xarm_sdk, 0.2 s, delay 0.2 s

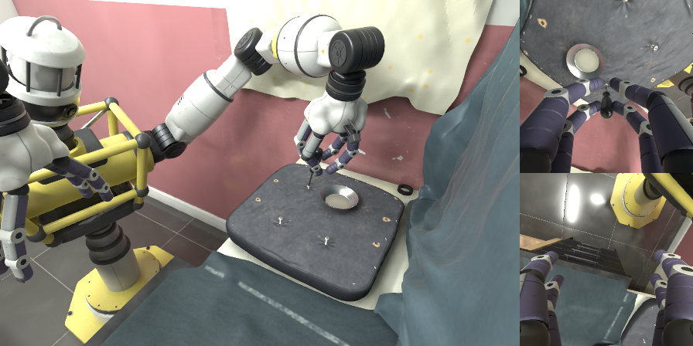R 479 -82 218, 0 0 -100, -58 81 0, 202, tips 29 -117 235, 29 116 235, -29 116 235, -29 -116 235. L 685 566 213, -21 11 -97, -46 -89 0, 11, tips 29 19 235, 29 -18 235, -29 -22 235, -29 24 235. Camera 1106 -32 672, -62 53 -58, 65 76 0
right.set_servo_cartesian([478.7, -82.5, 218.1, 180.0, -0.1, -144.4])
right.set_gripper_position(850)
right.move_thumb(29.5, -116.6, 234.6)
right.move_index(29.5, 116.4, 234.7)
right.move_middle(-29.5, 116.4, 234.7)
right.move_ring(-29.5, -116.4, 234.7)
left.set_servo_cartesian([685.4, 565.7, 212.6, 179.9, 13.5, -27.7])
left.set_gripper_position(47)
left.move_thumb(29.5, 18.5, 234.8)
left.move_index(29.5, -18.3, 234.8)
left.move_middle(-29.5, -21.7, 234.8)
left.move_ring(-29.5, 23.7, 235.2)

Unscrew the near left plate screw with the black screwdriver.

right.set_servo_cartesian([478.8, -82.2, 217.7, 180.0, 0.0, -144.4])
right.move_index(29.5, 116.3, 234.7)
right.move_middle(-29.5, 116.3, 234.7)
right.move_ring(-29.5, -116.3, 234.7)
left.set_servo_cartesian([686.2, 589.1, 211.3, 191.0, 8.2, 19.9])
left.set_gripper_position(50)
left.move_thumb(29.5, 19.0, 234.3)
left.move_index(29.5, -18.5, 234.9)
left.move_middle(-29.5, 26.1, 209.1)
left.move_ring(-29.5, -26.0, 209.0)
